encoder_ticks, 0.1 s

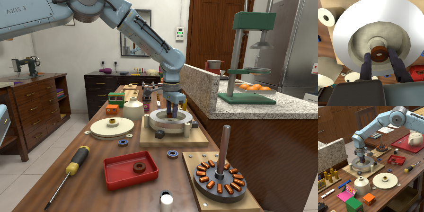R joints 3 63 -6 64 -10 62 -20, 716 -67 83, 0 0 -100, -12 -99 0, 33. Torso joints 583. Base. Camera 324 -576 312, 53 79 -31, 84 -55 2
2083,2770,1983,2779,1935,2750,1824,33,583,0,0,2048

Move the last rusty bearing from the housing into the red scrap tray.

2083,2731,1976,2814,1933,2760,1803,0,582,0,0,2048
